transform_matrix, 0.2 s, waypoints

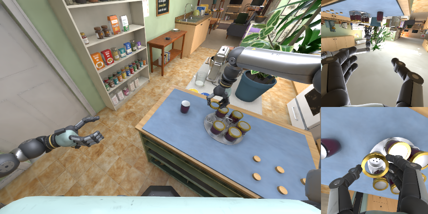R 618 -351 1039, -1 -1 -100, -11 -99 1, 60, tips 0 -38 145, 23 34 146, 0 40 147, -23 33 146. L 392 298 1115, 44 -90 -2, 90 44 1, 84, tips 0 51 145, 23 -49 146, 0 -50 146, -23 -50 146. Base. Camera 133 1 1543, 67 1 -74, 1 -100 0
right matrix: 0.994 -0.110 -0.006 0.618 -0.110 -0.994 -0.010 -0.351 -0.005 0.011 -1.000 1.039; gripper: 0.060; thumb: 0.000 -0.038 0.145; index: 0.023 0.034 0.146; middle: 0.000 0.040 0.147; ring: -0.023 0.033 0.146
left matrix: -0.002 0.897 0.442 0.392 0.023 0.442 -0.897 0.298 -1.000 0.008 -0.021 1.115; gripper: 0.084; thumb: 0.000 0.051 0.145; index: 0.023 -0.049 0.146; middle: 0.000 -0.050 0.146; ring: -0.023 -0.050 0.146
base: 0.000 0.000 0.000

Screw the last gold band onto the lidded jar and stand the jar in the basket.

right matrix: 0.986 0.166 -0.006 0.657 0.166 -0.986 -0.008 -0.260 -0.008 0.007 -1.000 1.039; gripper: 0.046; thumb: 0.000 -0.010 0.137; index: 0.023 0.020 0.143; middle: 0.000 0.019 0.143; ring: -0.023 0.020 0.143
left matrix: -0.002 0.898 0.440 0.392 0.014 0.440 -0.898 0.297 -1.000 0.005 -0.014 1.115; thumb: 0.000 0.052 0.145; index: 0.023 -0.050 0.146
base: 0.000 0.000 0.001
